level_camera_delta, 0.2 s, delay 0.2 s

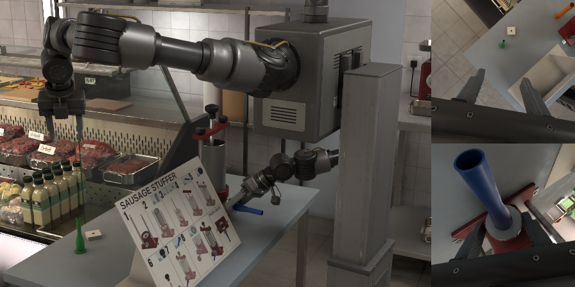R 59 786 1859, -74 67 6, -42 -39 -82, 62. L -387 429 1494, -5 93 37, 99 0 14, 60. Base. Camera 842, 0 29 96, 100 0 0

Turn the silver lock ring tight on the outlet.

R499501496555500472500 L500500500 B500500500
